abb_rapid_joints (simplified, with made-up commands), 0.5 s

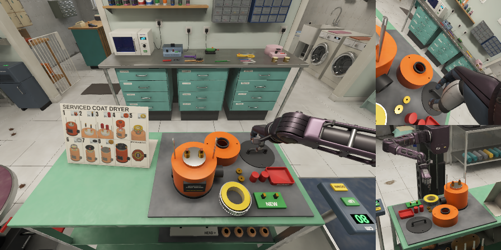R joints 105 73 -113 120 56 -59 58, 480 -286 228, 0 -5 -100, 100 -2 0, 14, tips 13 20 104, 13 57 105, 5 37 62, -8 34 55, -18 33 50. Torso joints 745. Base. Camera 134 -10 653, 75 -6 -66, -8 -100 0
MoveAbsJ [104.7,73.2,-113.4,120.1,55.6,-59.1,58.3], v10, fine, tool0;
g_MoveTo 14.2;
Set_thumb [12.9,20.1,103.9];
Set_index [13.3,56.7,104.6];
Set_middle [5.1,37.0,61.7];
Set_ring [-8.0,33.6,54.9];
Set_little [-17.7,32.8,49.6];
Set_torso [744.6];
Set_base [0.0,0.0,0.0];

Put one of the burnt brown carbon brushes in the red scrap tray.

MoveAbsJ [117.7,55.7,-113.4,122.9,65.6,-73.5,72.2], v300, fine, tool0;
g_MoveTo 13.3;
Set_thumb [12.2,21.2,104.7];
Set_index [12.5,57.8,105.5];
Set_middle [5.2,36.7,62.1];
Set_ring [-8.2,33.6,55.6];
Set_little [-17.7,33.3,50.3];
